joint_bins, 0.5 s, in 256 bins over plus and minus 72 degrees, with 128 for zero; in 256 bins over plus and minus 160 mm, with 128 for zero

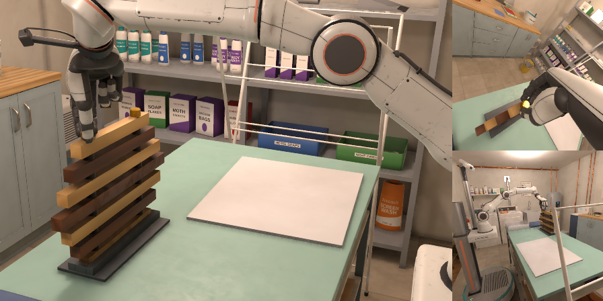R joints -10 48 41 -60 91 41, 844 29 313, 0 1 -100, 59 -81 -1, 15, tips 21 49 177, 34 84 178, 9 86 177, -14 61 80, -31 59 72. Torso joints 575. Base. Camera 220 930 664, 32 -88 -34, -94 -35 2

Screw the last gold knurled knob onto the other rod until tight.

129 122 138 135 115 125 43 126 118 129 129 134 129 128 134 129 128 128 128 128 128 128 128 128 128 128
